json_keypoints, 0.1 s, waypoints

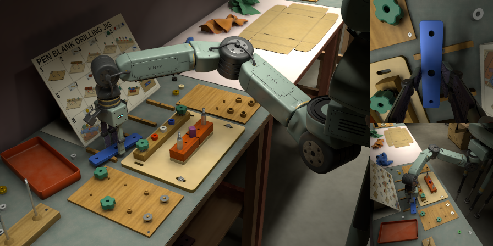R 802 129 880, 0 0 -100, 97 -24 0, 37. Base. Camera 58 920 1668, 44 -70 -56, -86 -52 -3
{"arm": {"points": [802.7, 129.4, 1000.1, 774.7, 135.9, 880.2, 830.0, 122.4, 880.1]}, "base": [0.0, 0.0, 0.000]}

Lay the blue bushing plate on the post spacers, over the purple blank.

{"arm": {"points": [802.5, 129.8, 1011.6, 792.7, 131.4, 891.6, 812.1, 126.8, 891.6]}, "base": [0.0, -0.4, 0.000]}
